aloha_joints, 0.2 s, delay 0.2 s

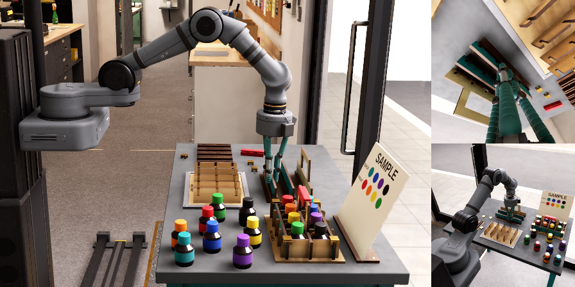R joints -11 19 52 83 -14 54 68, 647 -28 43, -1 0 -100, -100 0 1, 12. Torso joints 807. Base. Camera 442 -1533 620, 3 95 -30, 100 -2 2
[-0.191, 0.324, 0.900, 1.440, -0.250, 0.945, 1.187, 0.10, 0.807, 0.000, 0.000, 0.000]

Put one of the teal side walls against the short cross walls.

[-0.188, 0.322, 0.830, 1.462, -0.267, 1.001, 1.169, 0.00, 0.807, 0.000, 0.000, 0.000]
